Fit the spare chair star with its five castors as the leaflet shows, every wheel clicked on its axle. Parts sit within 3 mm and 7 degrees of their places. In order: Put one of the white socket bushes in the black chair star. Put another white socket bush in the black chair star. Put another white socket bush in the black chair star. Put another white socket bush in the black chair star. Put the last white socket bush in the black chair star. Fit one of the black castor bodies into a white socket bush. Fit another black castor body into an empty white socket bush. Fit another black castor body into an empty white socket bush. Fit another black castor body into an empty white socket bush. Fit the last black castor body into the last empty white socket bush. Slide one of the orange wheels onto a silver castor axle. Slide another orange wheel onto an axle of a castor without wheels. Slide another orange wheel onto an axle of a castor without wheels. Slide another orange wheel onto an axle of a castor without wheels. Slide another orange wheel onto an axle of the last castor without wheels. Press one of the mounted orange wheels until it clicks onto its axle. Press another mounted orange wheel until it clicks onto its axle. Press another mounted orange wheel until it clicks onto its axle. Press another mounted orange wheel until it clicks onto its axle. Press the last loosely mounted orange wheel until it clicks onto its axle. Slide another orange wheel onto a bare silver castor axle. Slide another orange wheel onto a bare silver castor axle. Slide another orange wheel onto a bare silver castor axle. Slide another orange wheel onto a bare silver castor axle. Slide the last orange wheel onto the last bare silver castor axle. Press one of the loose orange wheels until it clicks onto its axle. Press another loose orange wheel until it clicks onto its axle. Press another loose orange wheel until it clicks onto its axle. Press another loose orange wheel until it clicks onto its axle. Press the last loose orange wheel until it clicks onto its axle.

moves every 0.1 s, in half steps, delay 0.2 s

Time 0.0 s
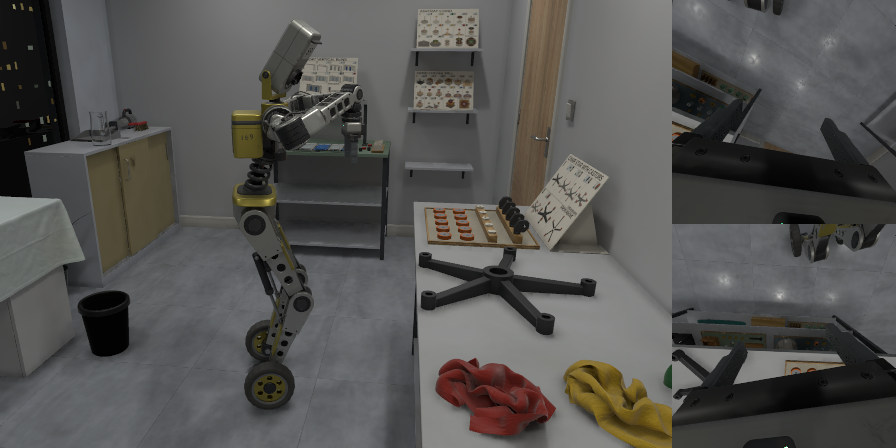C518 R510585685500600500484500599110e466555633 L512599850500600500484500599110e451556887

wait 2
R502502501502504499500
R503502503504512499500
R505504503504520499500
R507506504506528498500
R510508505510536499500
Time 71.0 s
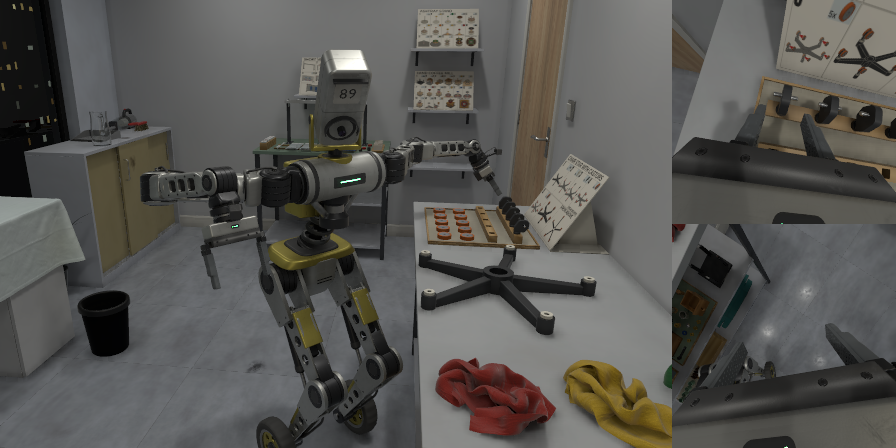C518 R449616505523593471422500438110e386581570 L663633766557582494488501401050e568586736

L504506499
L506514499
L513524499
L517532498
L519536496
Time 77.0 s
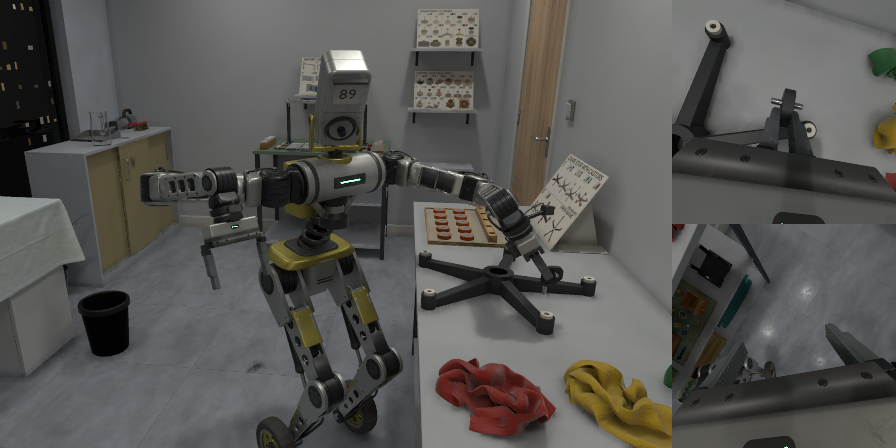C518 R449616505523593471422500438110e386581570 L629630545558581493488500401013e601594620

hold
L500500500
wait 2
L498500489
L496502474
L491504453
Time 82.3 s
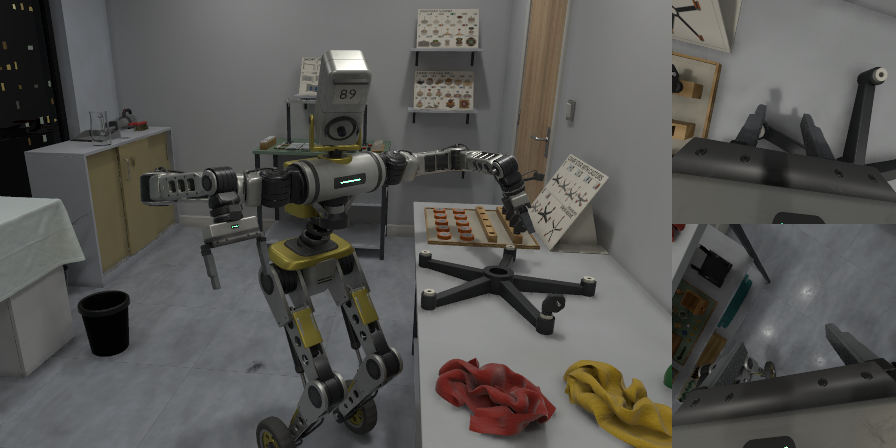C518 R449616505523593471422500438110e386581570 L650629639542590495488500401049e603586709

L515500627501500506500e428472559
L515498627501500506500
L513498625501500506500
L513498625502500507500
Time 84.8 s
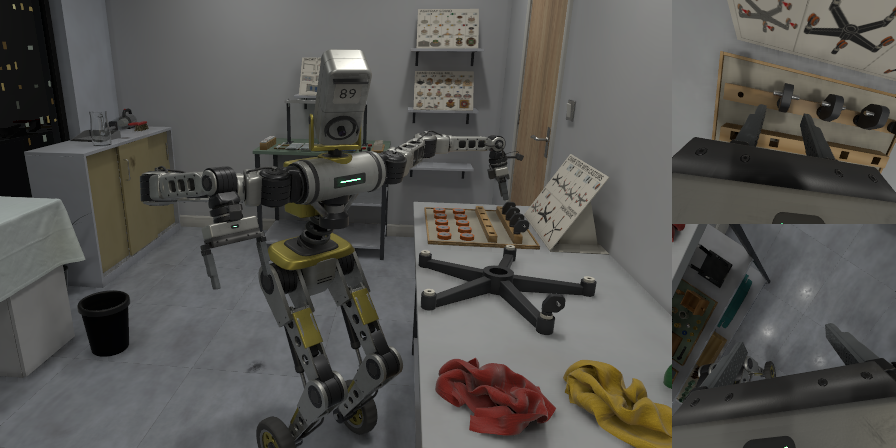C518 R449616505523593471422500438110e386581570 L664635746526597497487500401049e580580730

L508540500
L506528499
L504516499500500500460
L502508500502500500460
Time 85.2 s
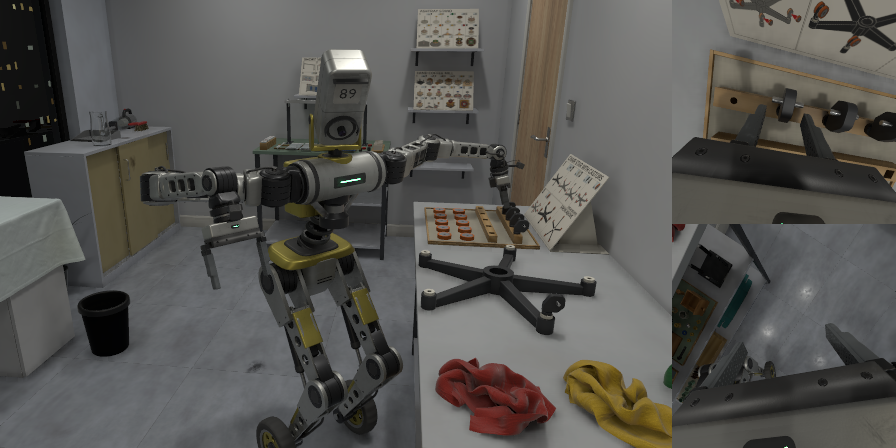C518 R450616505523593471422500438110e386581570 L665642746526597497487500401049e582582729

L500504502502500500465
hold
hold
hold
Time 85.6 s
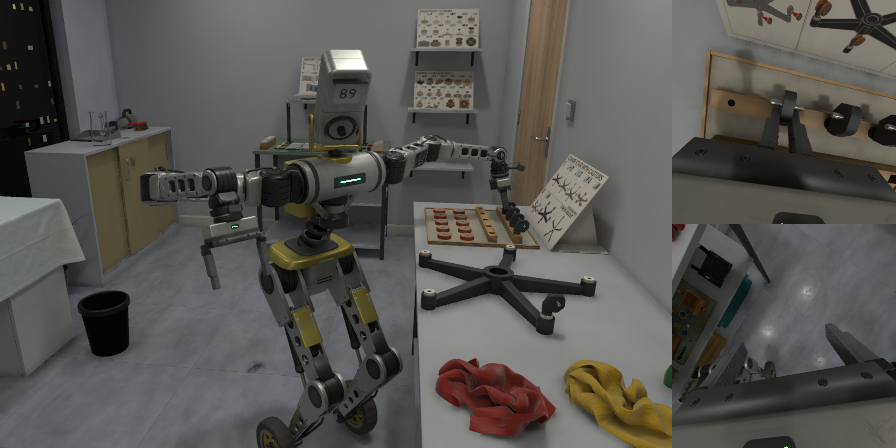C518 R449616505523593471422500438110e386581570 L666644745526597497487501401013e582583729

L500502500
L500502500500500500500
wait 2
L500492500
L500480500e498504501
L500460500e498498501
L499444498
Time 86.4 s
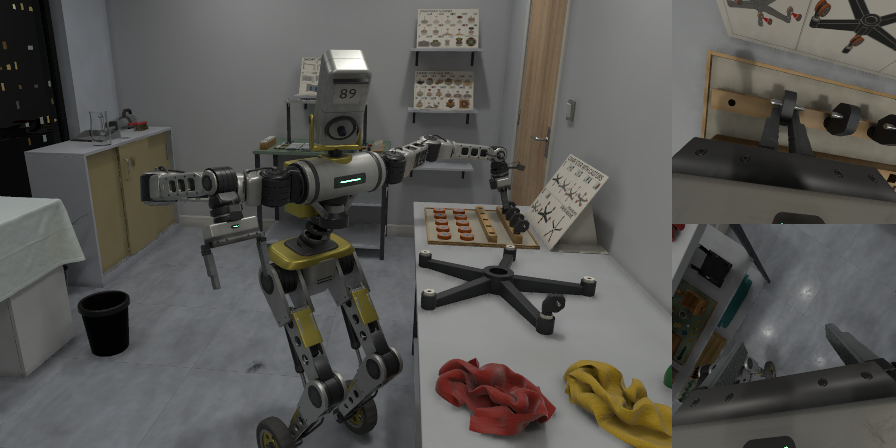C518 R450616505523593471422500438110e386581570 L666643745526597497487501401013e582582729

L490442483
L476450461
L461460433
L448470407
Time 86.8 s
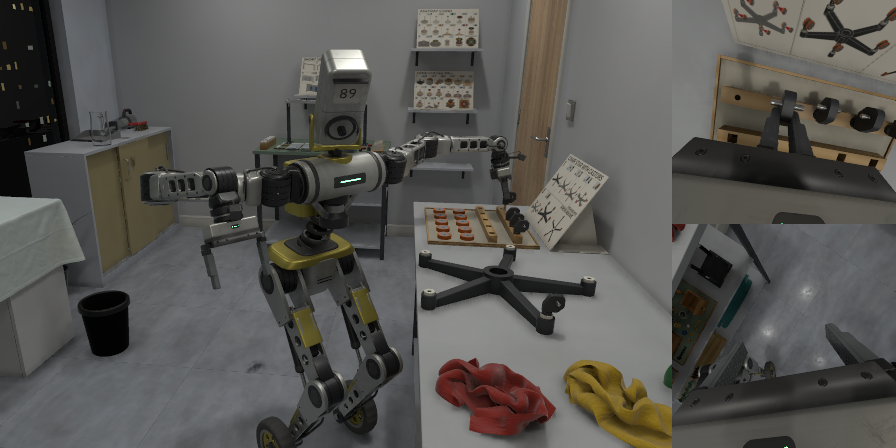C518 R450616505523593471422500438110e386581570 L664632743526597497487501401013e580580730

L440480393e443482521
L437486388e453488515
L437490386
L435492386
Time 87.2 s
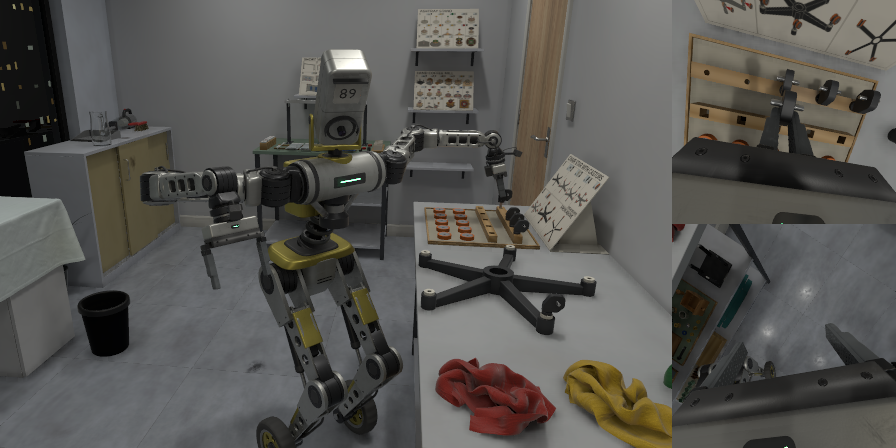C518 R449616505523593471422500438110e386581570 L651625720526596498487501401013e566574735

L437496386
L441500385e500496500
L447502380
L453500378
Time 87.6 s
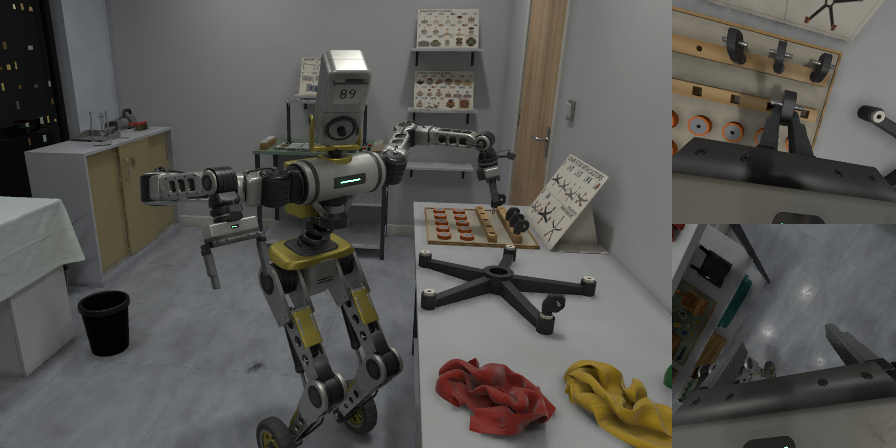C518 R449616505523593471422500438110e386581570 L638624696526596498487501401013e563571736

L460500377
L464502376498500500500e577514469
L467502375
L467500373
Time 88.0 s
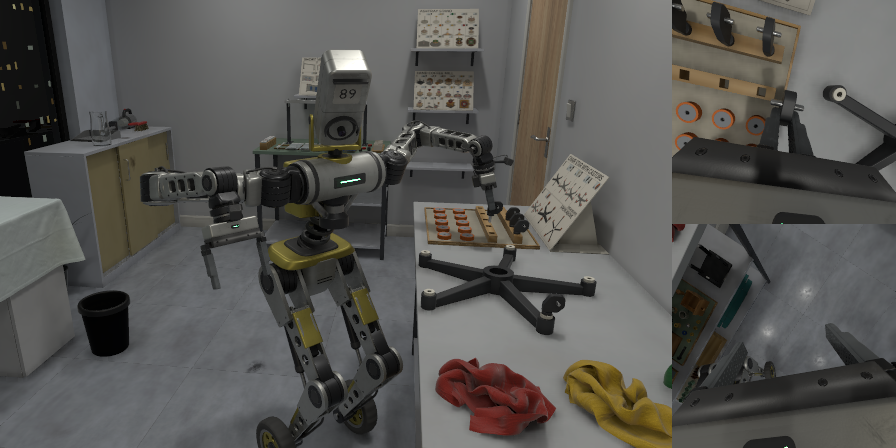C518 R449616505523593471422500438110e386581570 L630624673526596498488501401013e570570733

L465500374
L462500376
L457500381
L447502386
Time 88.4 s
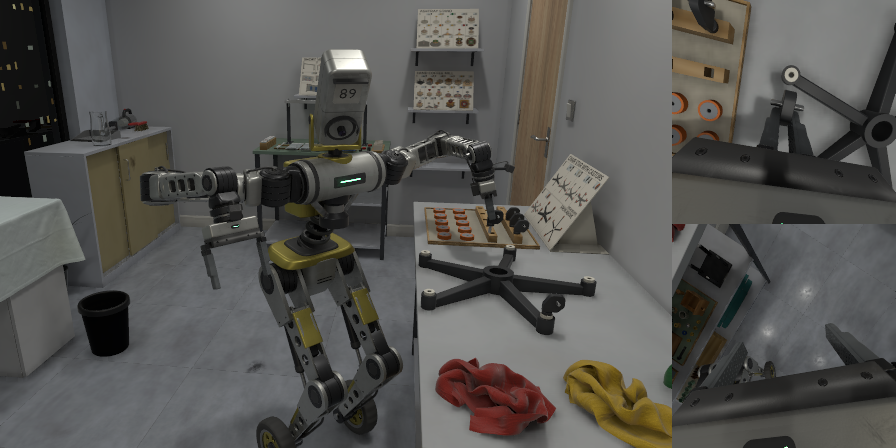C518 R449616505523593471422500438110e386581570 L621624643526596497487501401013e598581715

L436500392
L426500398e553540358
L414502403e538498367
L409500408e525470370
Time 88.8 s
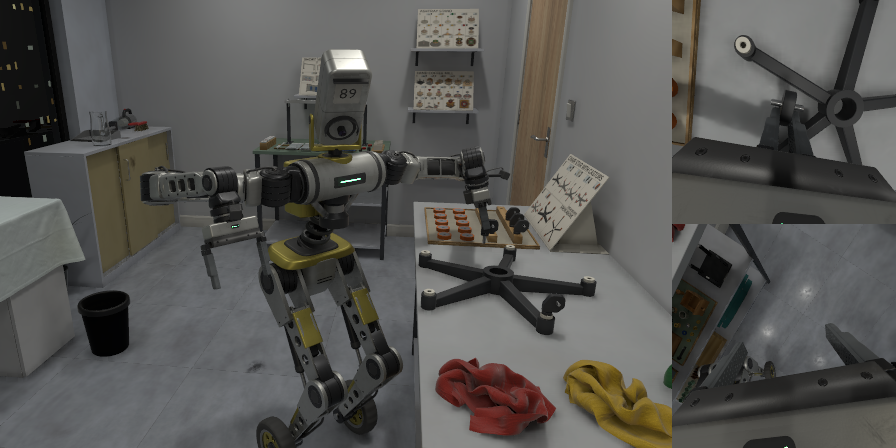C518 R450616505523593471422500438110e386581570 L608624620526596497488501401013e614595686

L407502410e513456369
L409506408e498448372
L414510405e482434372
L416512406e468426379
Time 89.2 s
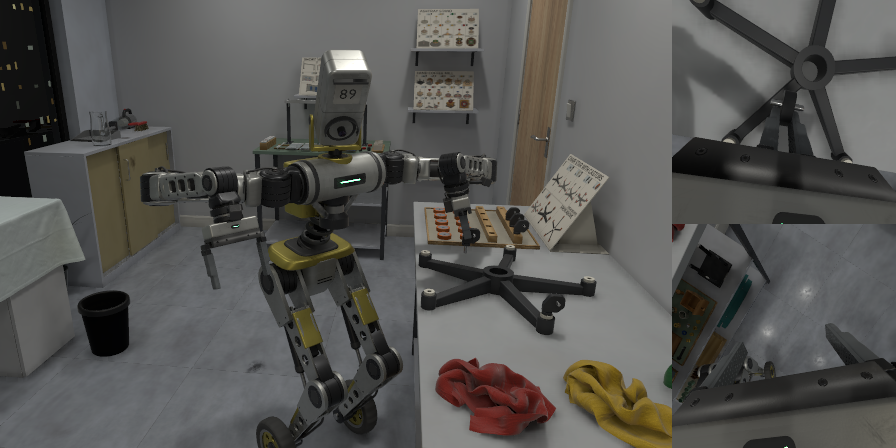C518 R450616505523593471422500438110e386581570 L589625600527596498488501401013e617586658

L425514410e460448392
L437514421498500501500e457476405
L454514442
L472508464
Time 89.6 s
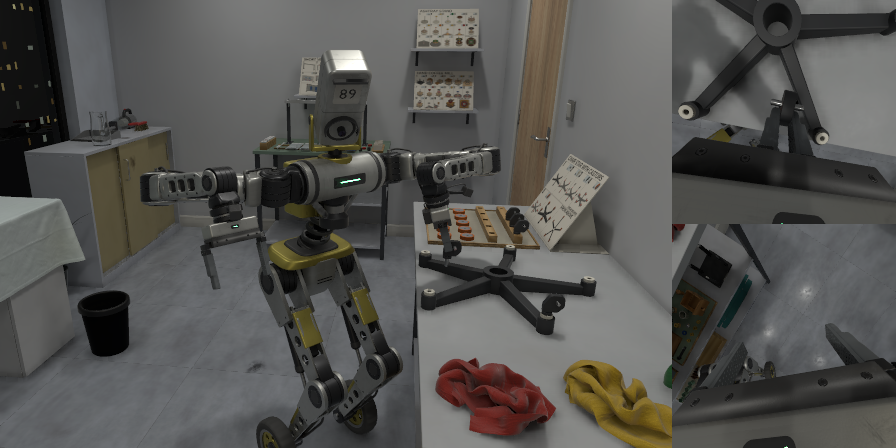C518 R449616505523593471422500438110e386581570 L574627583527596498488501401013e611576638

L488504483
hold
hold
hold
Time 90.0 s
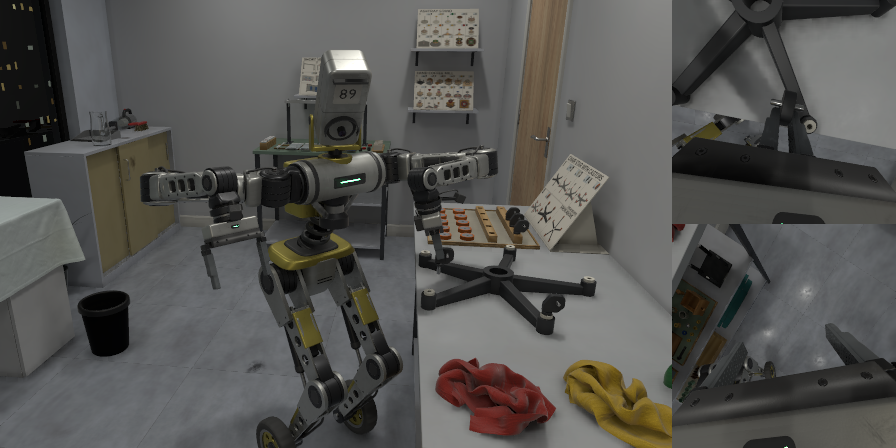C518 R450616505523593471422500438110e386581570 L569629576527596497488500401013e606575628

hold
L496500493500500498500
L490502483
L481504467499500496500
L476506455498500493500
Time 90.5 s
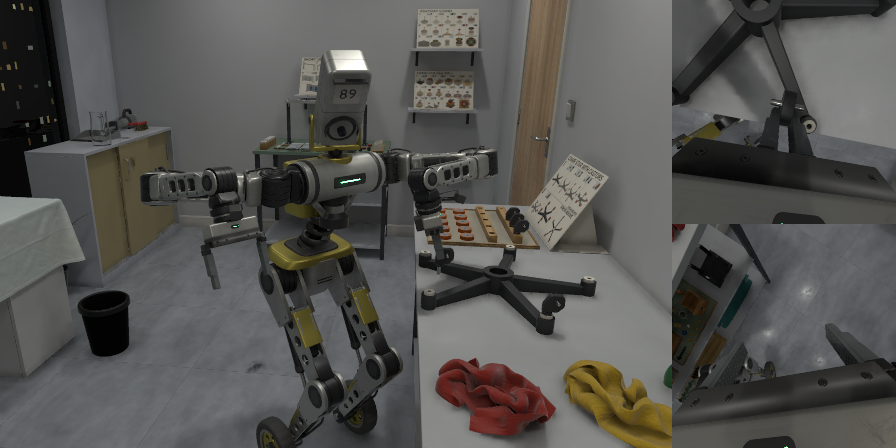C518 R450616505523593471422500438110e386581570 L569629575527596497488501401013e605575626

L471508450498500491500
L471510450500500492500
L478514462499500496500
L487518476499500498500
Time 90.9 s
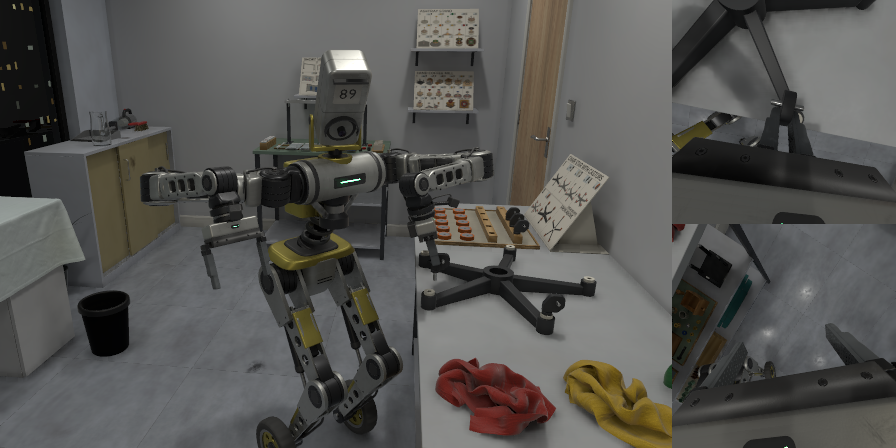C518 R449616505523593471422500438110e386581570 L564630567531595497488500401013e599576618

L495522488
L497526495
L498528500
L500538500
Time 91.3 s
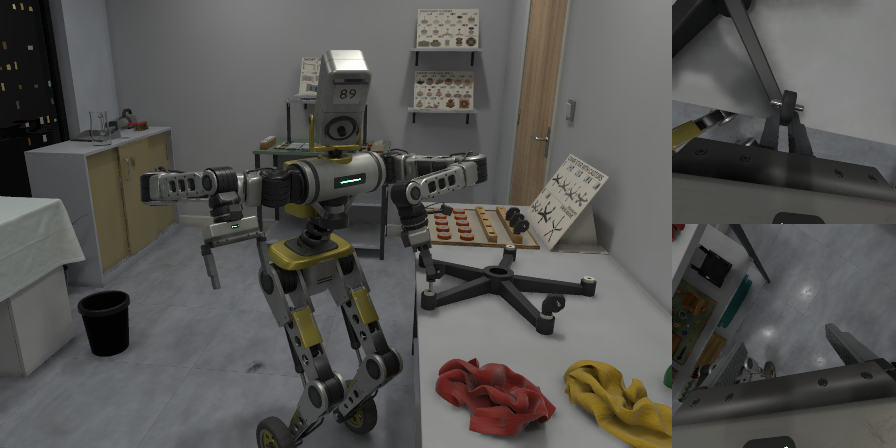C518 R450616505523593471422500438110e386581570 L561634561534594496488501401013e594577613

L500544500
L502548500
hold
hold
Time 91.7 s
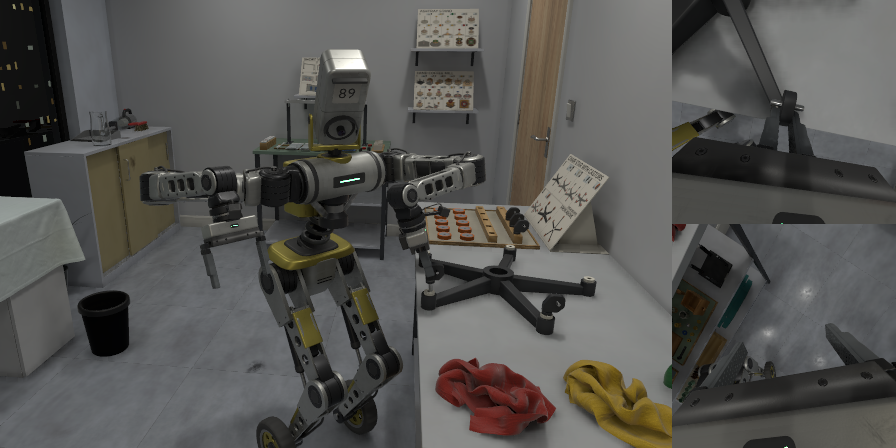C518 R449616505524593470422500438110e386581570 L560635561537593495488500401014e593578612

L506536501
L506526501
L506508501
L503490503
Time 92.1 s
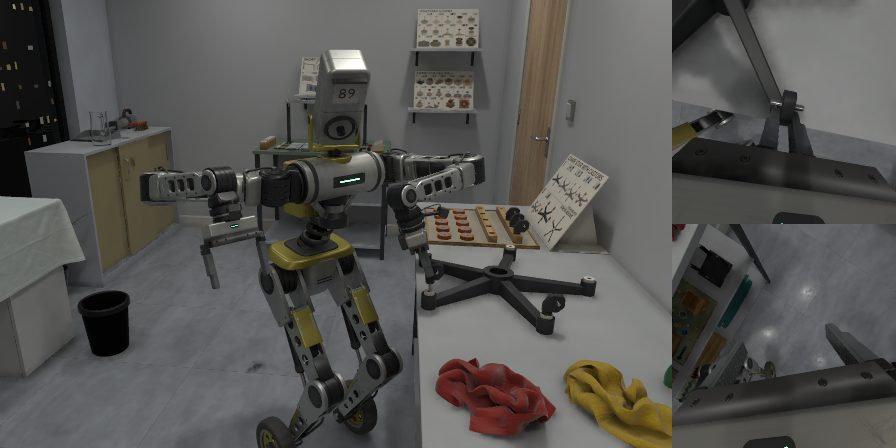C518 R449616505524593470422500438110e386581570 L560635561536593495488500401013e593578612

L503480503
L500474500
L500484500
hold
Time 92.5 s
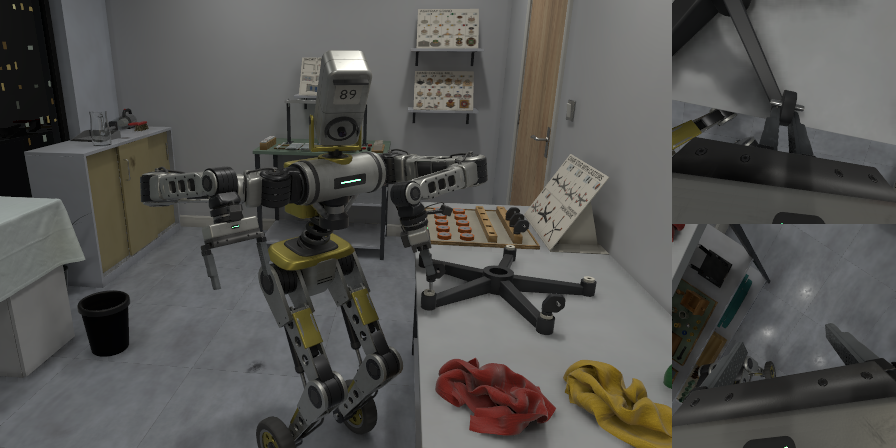C518 R450616505523593471422500438110e386581570 L561632561534594496488500401013e594576613

hold
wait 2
L500504500500500502500
L500508500501500506500
L500516500502500511500
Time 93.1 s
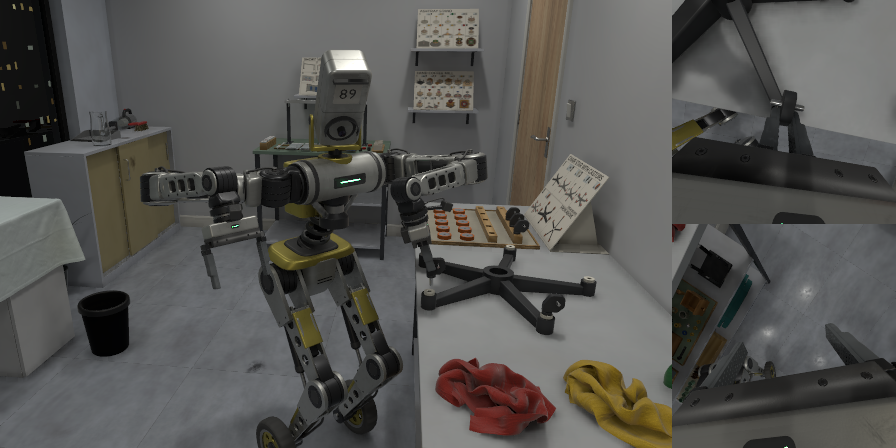C518 R449616505523593471422500438110e386581570 L561631561534594496488500401013e594576613

L500520498502500511500
L498526500500500508500
L498528500
L500528500
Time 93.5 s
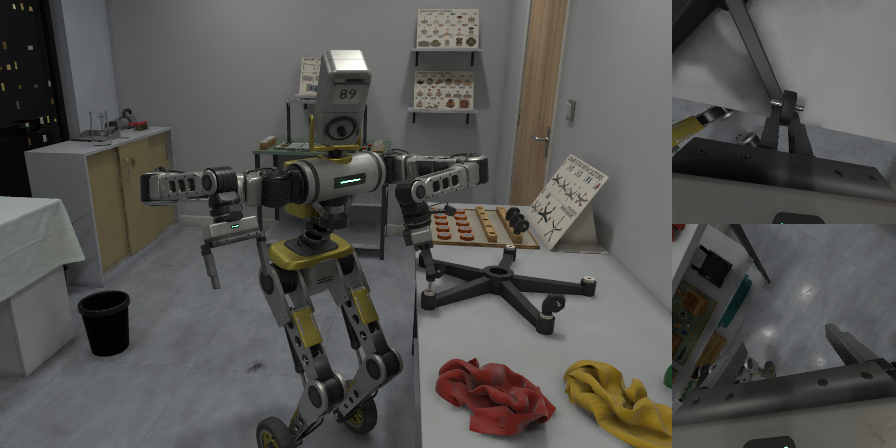C518 R450616505523593471422500438110e386581570 L561635561527596497488500401013e596579614

L500526500
L500520500
L500512500
L500506500
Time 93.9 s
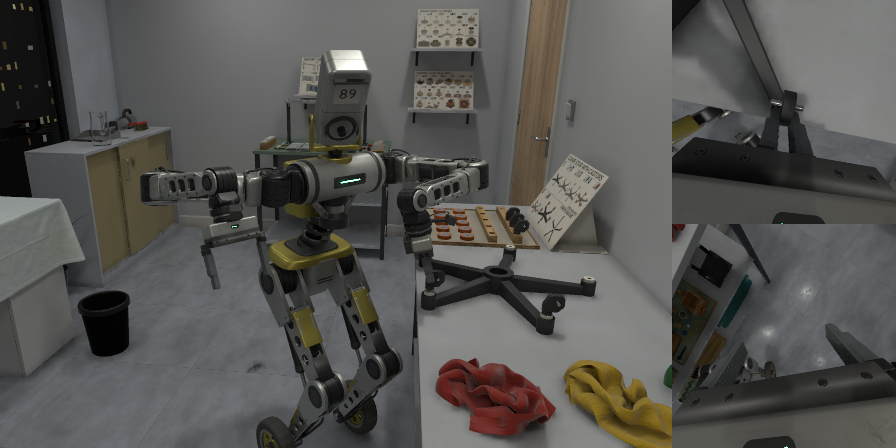C518 R449616505523593471422500438110e386581570 L561640561526596497488500401013e596582614

hold
L500504500502500500500
hold
hold
L500502502500502500509
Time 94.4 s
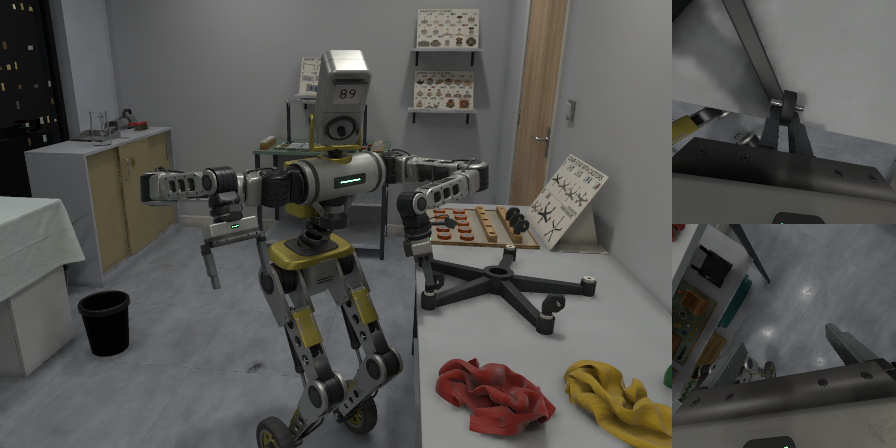C518 R449616505523593471422500438110e386581570 L561641561526596497488500401013e596582614

L500500502500502500539
hold
hold
hold
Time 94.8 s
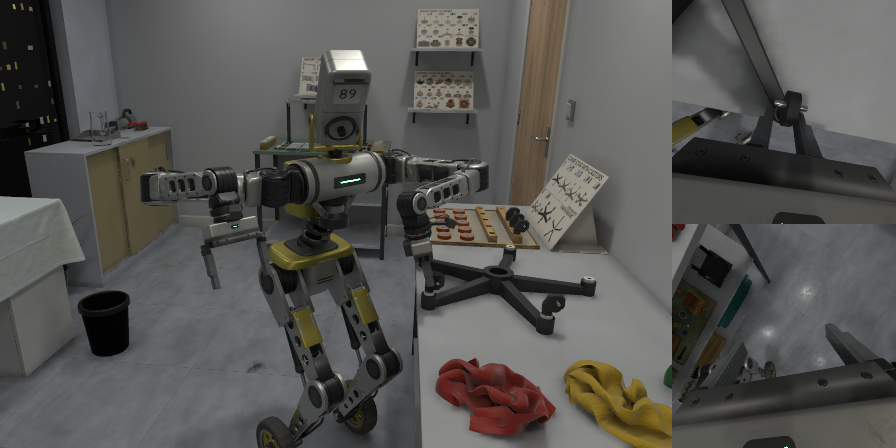C518 R449616505523593471422500438110e386581570 L560641561526596497487500401052e596582614

hold
hold
hold
hold
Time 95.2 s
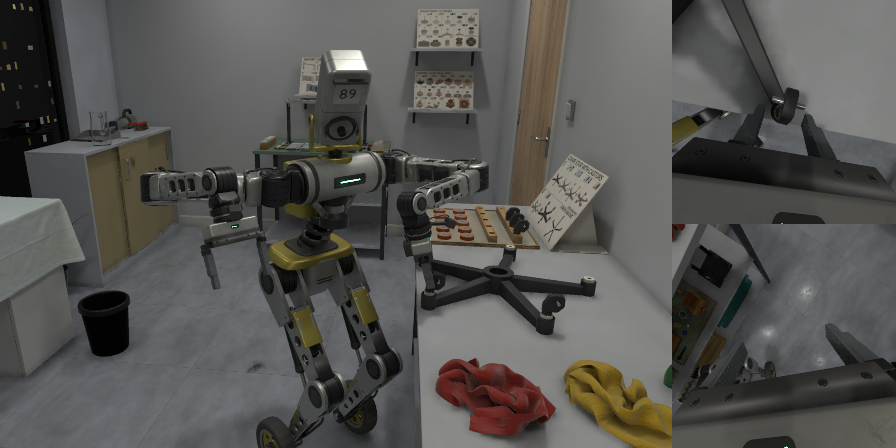C518 R449616505523593471422500438110e386581570 L560641561526596497487500401052e596582614

L498490500
L494480501
L489462502
L489450503
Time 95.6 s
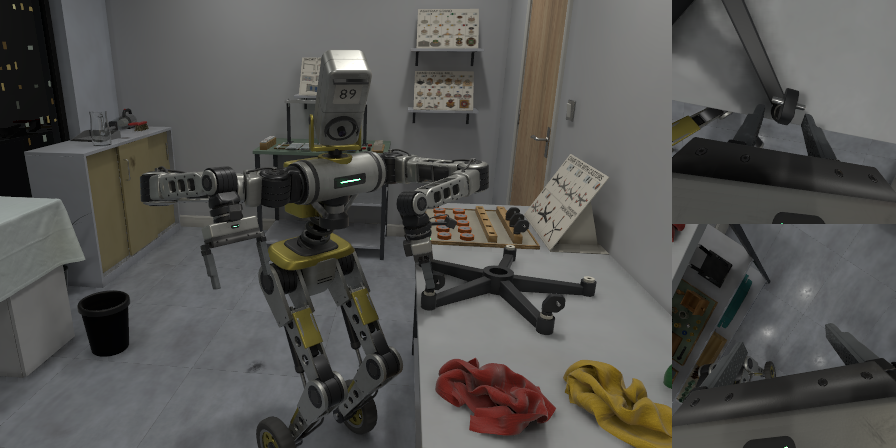C518 R450616505523593471422500438110e386581570 L560640561526596497487500401052e596581614

L500448518
L518454537500500498500e520462529
L545466562499498494500e536450556
L563476581499498494500e551460580
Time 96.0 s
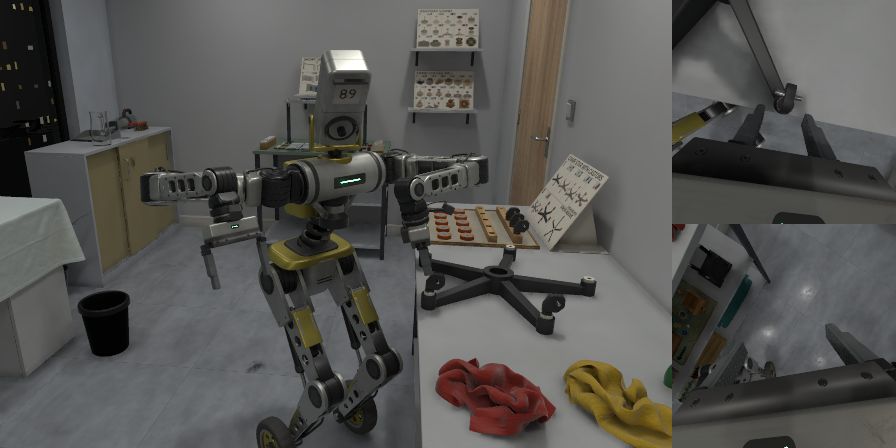C518 R449616505523593471422500438110e386581570 L559630564526596497487500401052e597575617

L576484593499500494500
L582488594500500492500
L589494591500500492500
L594496587500500492497
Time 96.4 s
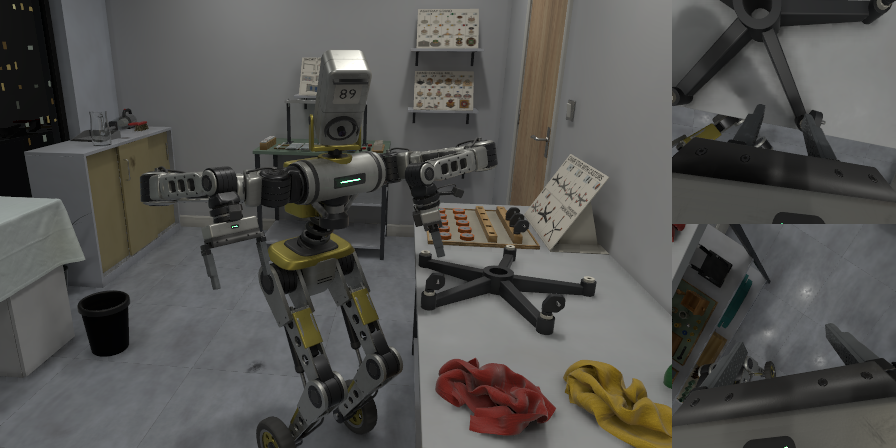C518 R450616505523593471422500438110e386581570 L573625581531595496488500401052e609570637

L598498579500500492500
L601498574500500490500
L604500572500500490500e505516625
L603500574502498492500
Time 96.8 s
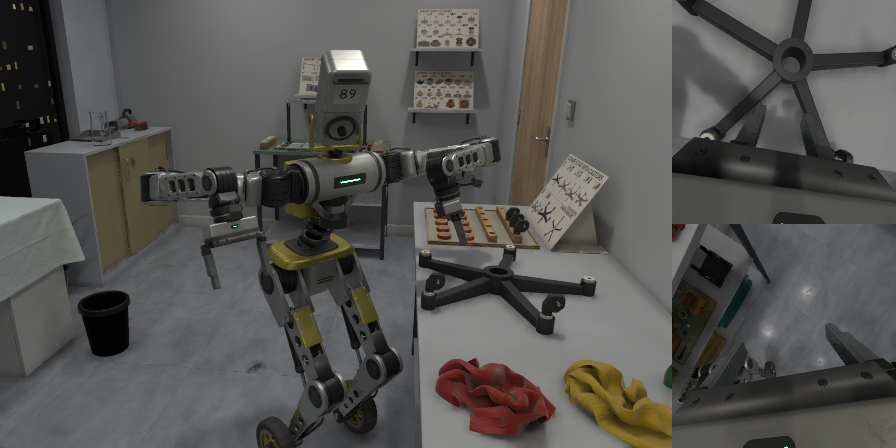C518 R449616505524593471422500438110e386581570 L593624599537593495487499401049e616573664

L597498577500498492500
L593500582500500492500
L588500589500500492500
L580498593499500494500
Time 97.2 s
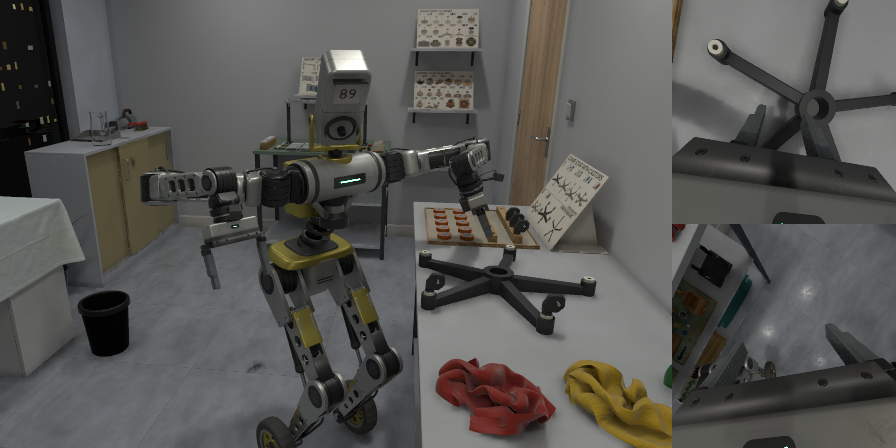C518 R449616505524593471422500438110e386581570 L613624613541591495488500401049e614577684

L571498599499500494500
L563500606500500492500
L553500612500500492500
L546500614500500492500e417546579
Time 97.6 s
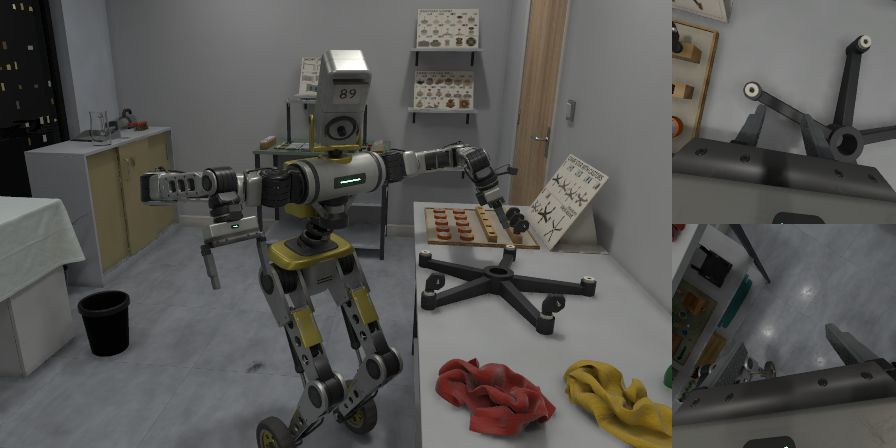C518 R449616505523593471422500438110e386581570 L631624636546589494487500401049e600588713

L542504617500498492500e411548571
L538510616500498492500e410544558
L541516613500500492500e412534549
L544522607500500492500e424526535
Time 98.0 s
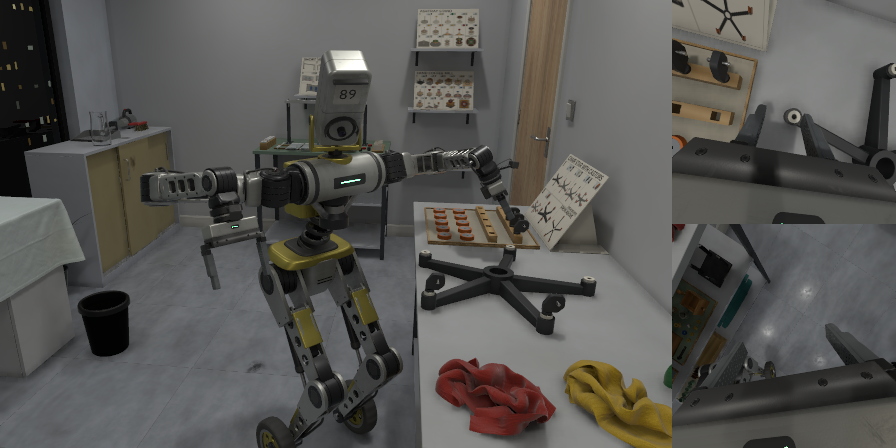C518 R450616505523593471422500438110e386581570 L641624661551586494488500401049e581597729

L542530590500500492500e441520523
L537534569499500494500e460516513
L528528544
L517518523500500498500
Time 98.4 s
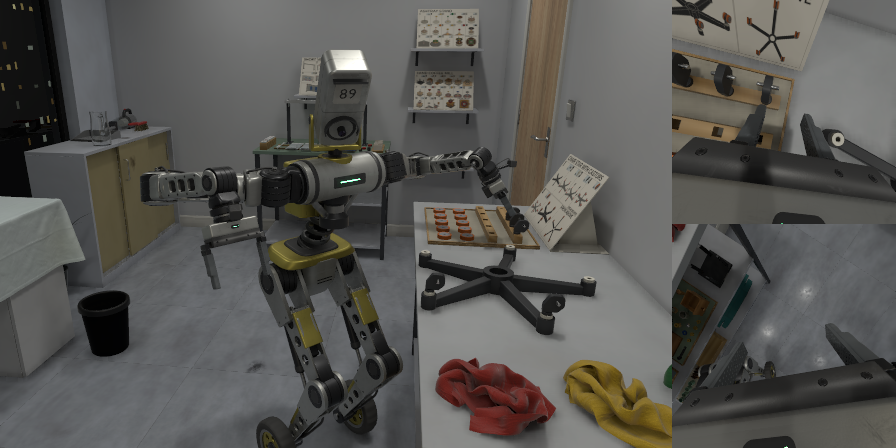C518 R449616505523593471422500438110e386581570 L650630682556583493488500401049e568602734

L506510508
hold
hold
hold
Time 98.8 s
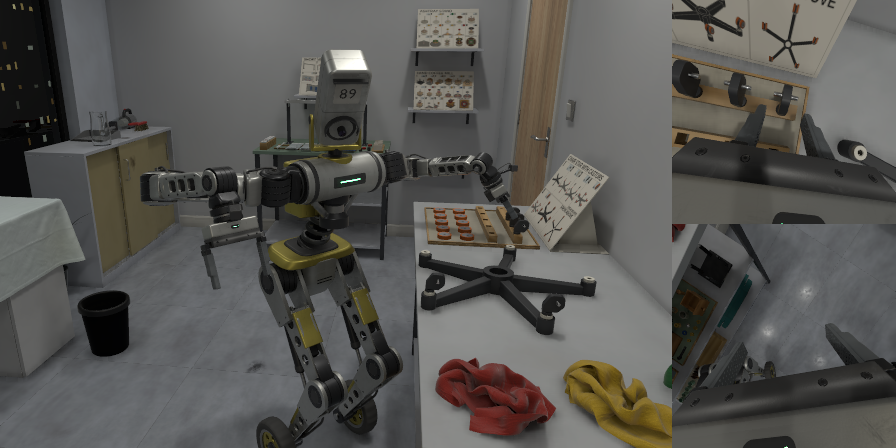C518 R449616505523593471422500438110e386581570 L653633686557582493488500401049e567602734

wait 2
L502504499
L506512499
L513524499
L517532498
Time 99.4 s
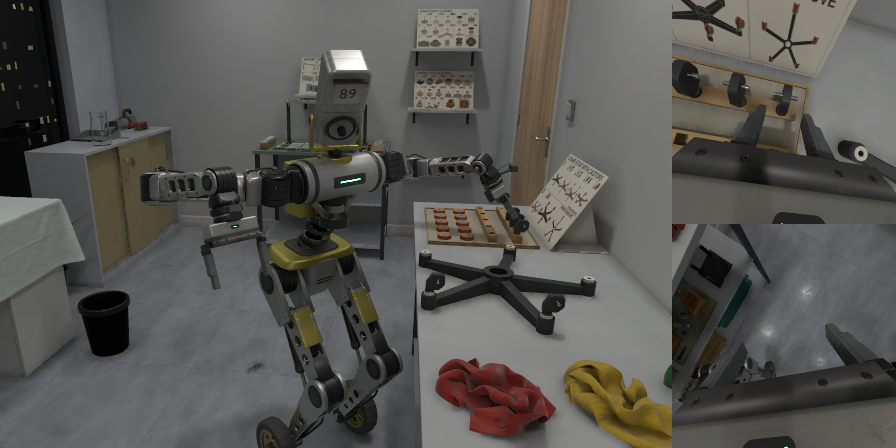C518 R449616505523593471422500438110e386581570 L654634686557582493488500401049e567602734

L517536498
L517536498
L511526498e507506496
L506514499500500498460
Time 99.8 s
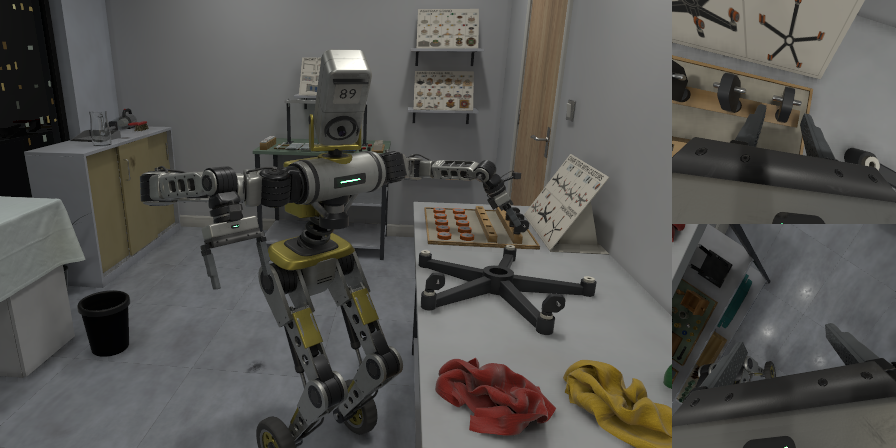C518 R449616505523593471422500438110e386581570 L657641686557582493488500401049e569602734

L504506499500500498460
L502504500500500500462
hold
L500502500
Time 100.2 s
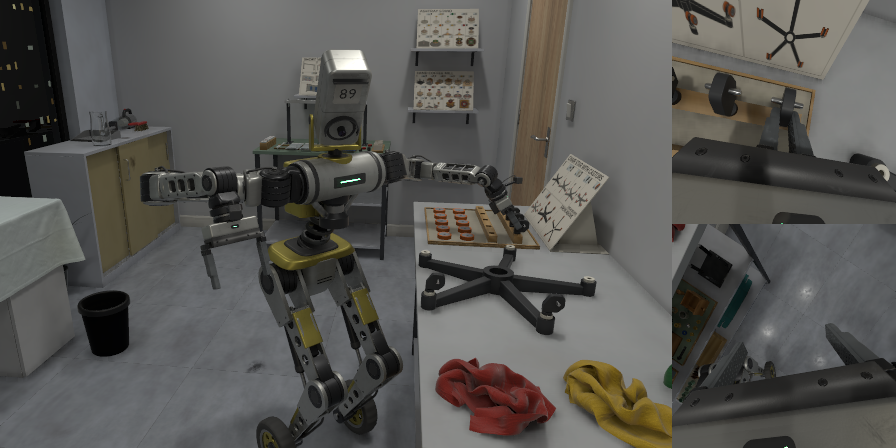C518 R449616505523593471422500438110e386581570 L659644686557582493488501401013e570603733

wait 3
L500492500
L500480500
L500458500
L501444496
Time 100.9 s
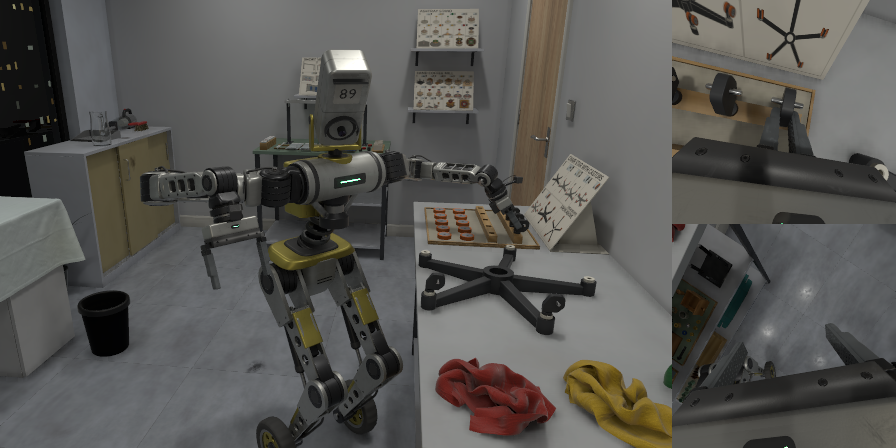C518 R450616505523593471422500438110e386581570 L659642686557582493488500401013e570602733

L504444476e525494490
L508456450e541490483
L514472417e565480470
L519488389e583470456
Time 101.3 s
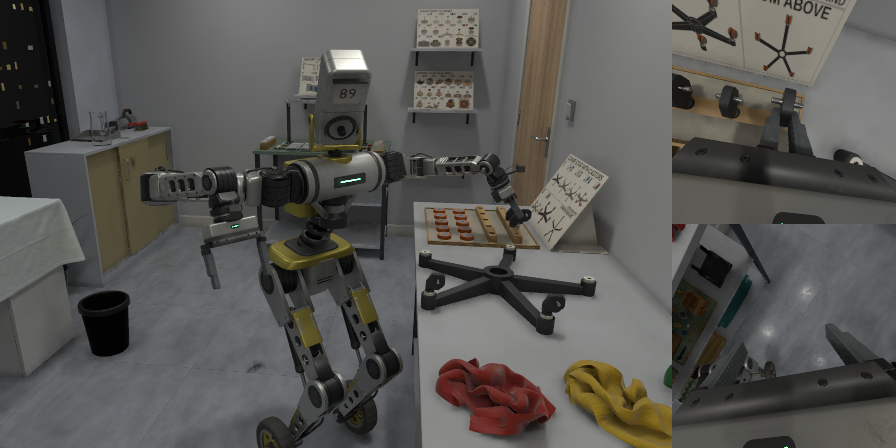C518 R449616505523593471422500438110e386581570 L659632682557582493488500401013e573601732

L522496376
L521498371
L519500371499500498500
L519498369
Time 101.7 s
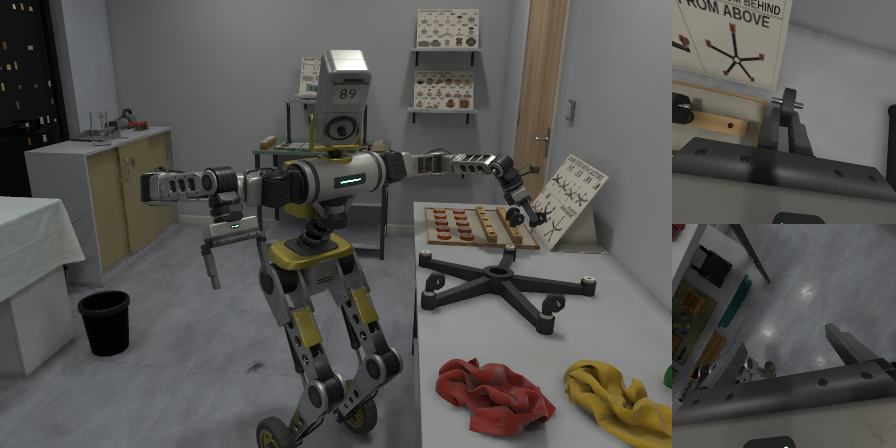C518 R450616505523593471422500438110e386581570 L663629659557582494488501401013e589595723

L521498371
L521498371
L519498371e551462385
L519498371e539464380
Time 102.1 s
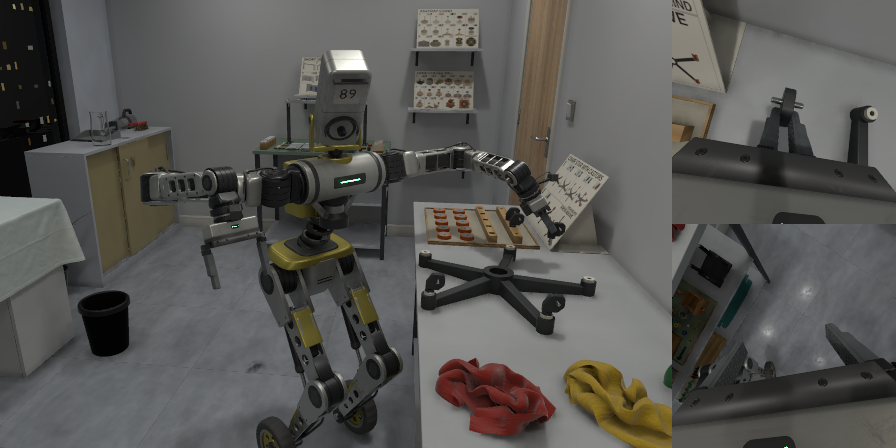C518 R450616505523593471422500438110e386581570 L668629631558582494488501401013e606585704

L519498379e526472385
L515504395e518490393
L512502423e509498422
L507502452e501494453
